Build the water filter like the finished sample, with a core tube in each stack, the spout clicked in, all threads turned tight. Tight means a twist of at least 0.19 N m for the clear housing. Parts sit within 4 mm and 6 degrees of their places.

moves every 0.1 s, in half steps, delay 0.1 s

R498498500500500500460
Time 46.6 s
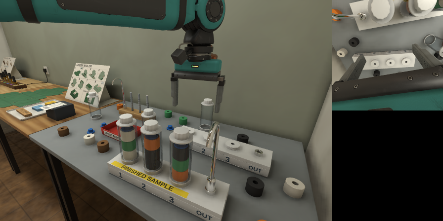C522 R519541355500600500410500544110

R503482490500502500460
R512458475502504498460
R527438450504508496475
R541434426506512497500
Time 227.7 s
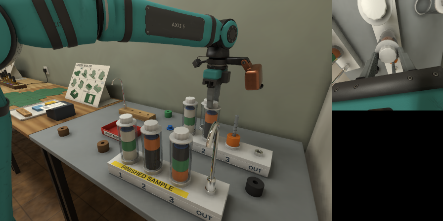C522 R541551388499600500541500591047

R498496498502374498500
R498498498502374500500
R498496500500374500500
R498498500500374500500
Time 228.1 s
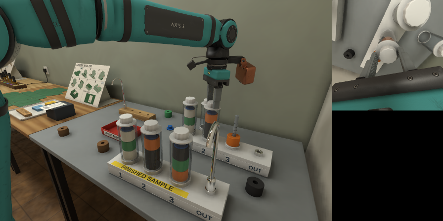C522 R541551388500600500467500595047

R496496500500374500500
R496496498500382500500
R498496498500416500500
R498498500502454500460
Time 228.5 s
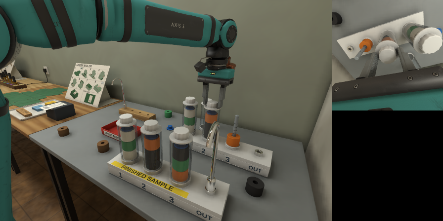C522 R541551388500600500414500551047

R498498500502484500460
R498498500500494500463
R496498500500498500500
hold
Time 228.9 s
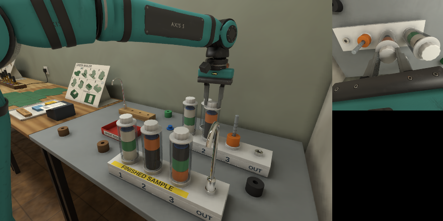C522 R541551388500600500410500544036

hold
R498498500500542500500
R498498500500582500500
R498498500500616500500
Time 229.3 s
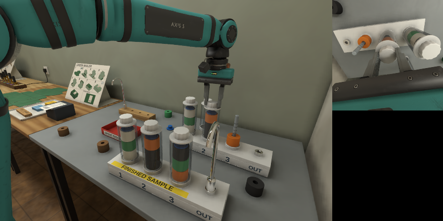C522 R541551388500600500421500561036

R498498500500622500500
R498498500500622500500
R498498500500622500500
R498498498500622500500
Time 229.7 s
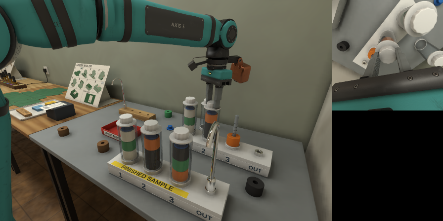C522 R541551388500600500482500598036

R498498498500622500500
R498498498500622498500
R498498498500618498500
R498498498500586500500
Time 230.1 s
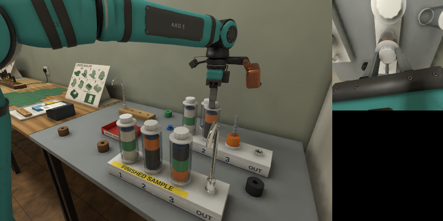C522 R541551388500600500551500586037

hold
hold
R496498498498506500500
hold
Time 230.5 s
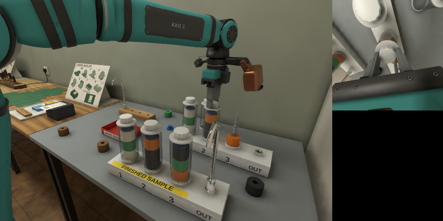C522 R541551388500600501566500575036

hold
R496498498500504500516
hold
R498498498
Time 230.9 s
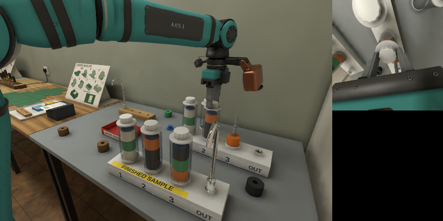C522 R541551388500600501567500574052

hold
R498492500
R496466498
R494436501
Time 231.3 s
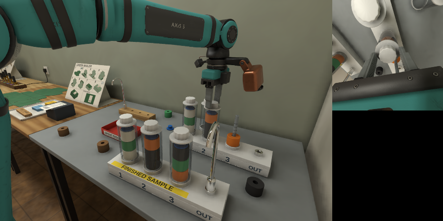C522 R541550388500600500568500574052

R486422521
R475432548500500500506
R458462580
R446490603
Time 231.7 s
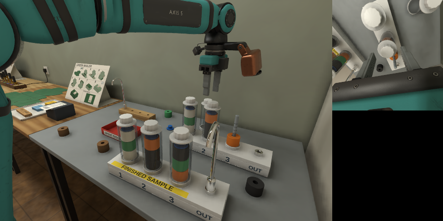C522 R537539395500600500568500574058

R438512617
R438524621
R440534619
R438540617
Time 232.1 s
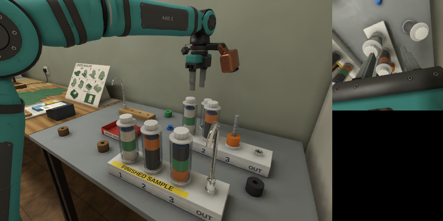C522 R527542415500600500568500574058

R441546615
R441548615
R441554613
R443558611
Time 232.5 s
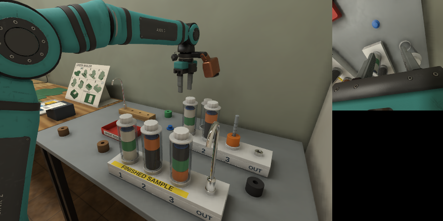C522 R518551435500600500568500574058

R443562607
R446566605
R448574601
R450582598
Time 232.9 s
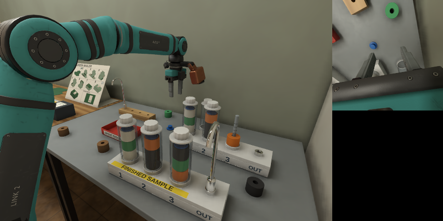C522 R508563454500600500568500574058

R455592588
R461598575
R471594551
R483578529
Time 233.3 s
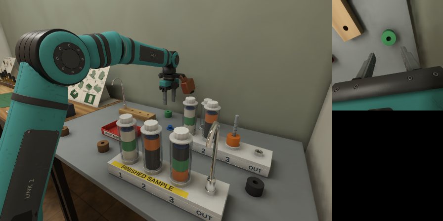C522 R501580468500600500568500574058

R493550509
R498522502
R498502498
hold
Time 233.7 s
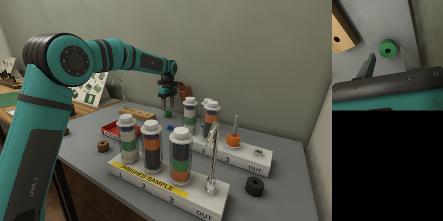C522 R501587470500600500568500574058

hold
hold
hold
R502498498
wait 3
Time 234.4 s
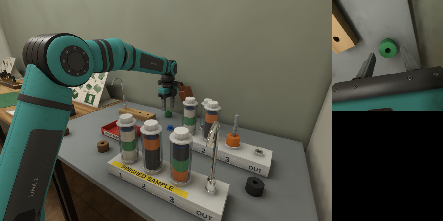C522 R501587470500600500568500574058

hold
R498512498
R498528498
R498536500
R498532500
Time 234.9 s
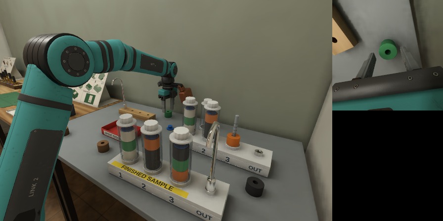C522 R501591469500600500568500574058

R498520500
R500512498500500500460
R500506498500500500460
R500502498500500500460
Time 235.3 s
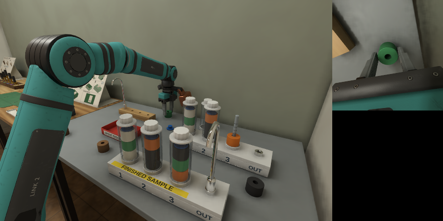C522 R501594470500600500568500574040

R498502498500500500490
R498502498500500500490
R498502498500500500490
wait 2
R500496498
R503472492
R510442483500502500500
R520410462500506498500
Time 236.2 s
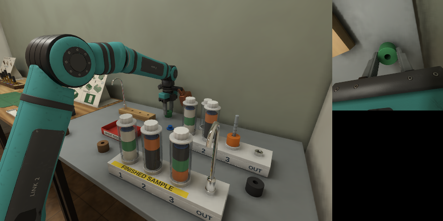C522 R502590469500600500568500573040

R532398443500510498500
R543400428500512500500
R550408418500512500500
R555416413500514500500
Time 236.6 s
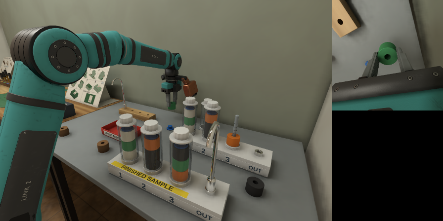C522 R508574458500600500572500569040

R555420409500514500500
R555422405500514500500
R558428403498514500500
R558430401498516500500
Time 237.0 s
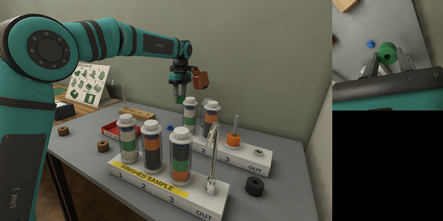C522 R518561442500600501578500563040

R558434401498516500500
R560438399500516500500
R560440397500516498500
R562444398500516498500
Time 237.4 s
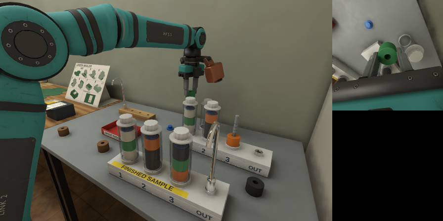C522 R529550424500600501584500555040

R560448395498516500500
R562450396498516500500
R563456394498516500500
R565462392500516498500
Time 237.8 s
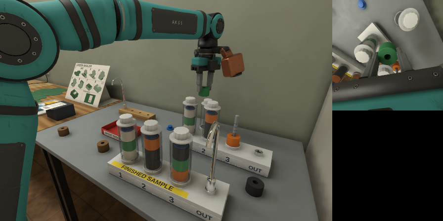C522 R540542406500600500589500546040

R565468392500518500500
R565476390500518500500
R565488390498518500500
R560514397498516498500
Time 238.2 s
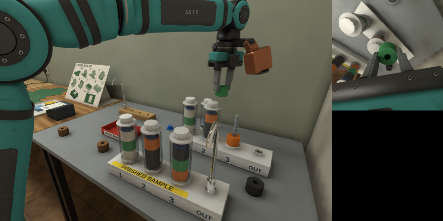C522 R552538387499600501593500536040

R551538410498514498500
R532556441
R515560467
R503542488500502500500
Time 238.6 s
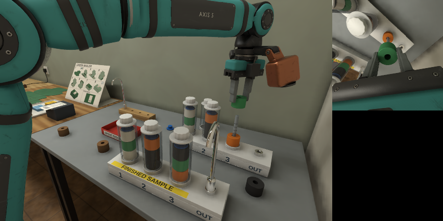C522 R559546375500600500595500531040

hold
R498502498
hold
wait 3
R496496502
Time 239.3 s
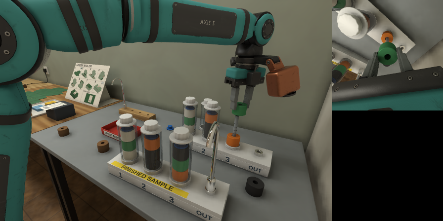C522 R560549375500600500595500530040

hold
hold
hold
hold
R496510500
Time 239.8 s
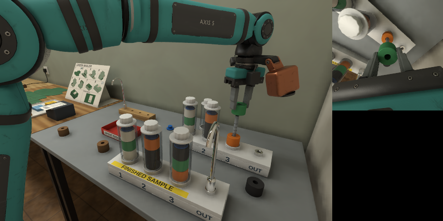C522 R559549375500600500595500530040

R496524502
R496546502
R498562500
R498578498
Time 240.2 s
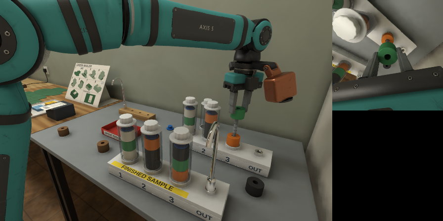C522 R559556375499600500595500530040

R498586498
R498574500
R496554500
R496526500
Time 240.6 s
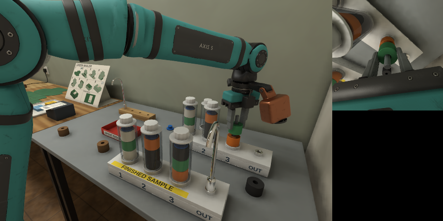C522 R559570375499600500595500530040

hold
hold
R498498500500500500518
hold
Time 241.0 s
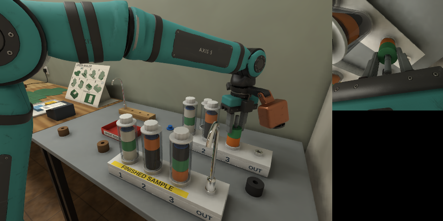C522 R559571375500600500595500530052

hold
hold
R498490498
R498462498
R498430498
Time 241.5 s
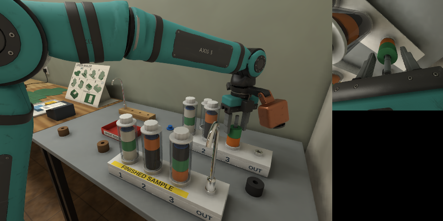C522 R559570375500600500595500530058

R497404494498498498500
R498402482496496498500
R499436452488492495500
R502482422482486494500
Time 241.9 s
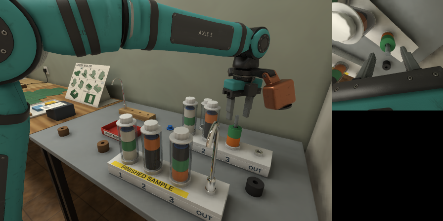C522 R559555372501600498595500532058

R504530396477482492500
R505560388475480490500
R503576386475480488500
R503586390475480488500
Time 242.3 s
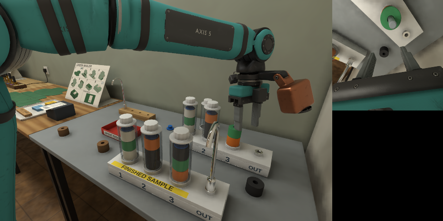C522 R560563354507599485591500542058

R502594396477480488500
R503598406479482488500
R503592428485486490500
R501576452489492493500
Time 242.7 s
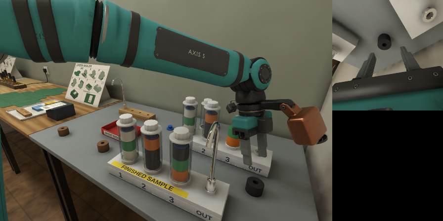C522 R561579338516595474585500552058

R499546474
R497520490498498498500
hold
R498498500
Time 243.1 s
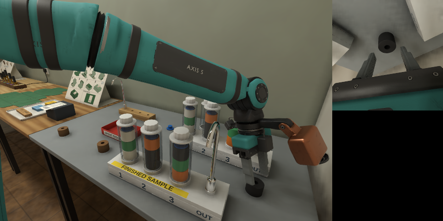C522 R561586334518594472584500554058

hold
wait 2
R498514500
R498532502
R498542502
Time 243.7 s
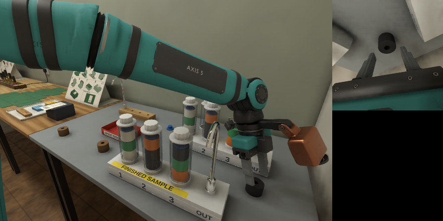C522 R561588335518594472584500554058

R498536500
R498524500
R496514498500500500460
R498506500500500500460
